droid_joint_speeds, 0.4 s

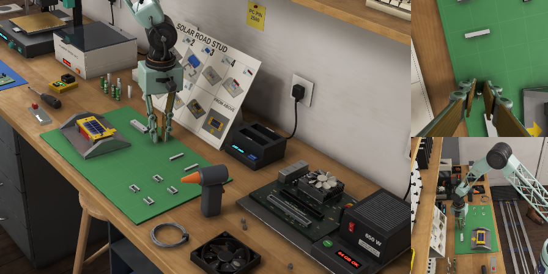R joints 29 45 103 0 32 -99, 712 -376 32, 0 0 -100, -94 33 0, 19. Torso joints 155. Base. Camera -216 -1616 977, 57 63 -52, 76 -65 5

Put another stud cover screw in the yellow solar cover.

[0.00, 0.00, 0.00, 0.00, 0.00, 0.00, 1.00, 0.000, 0.000, 0.000, 0.000]
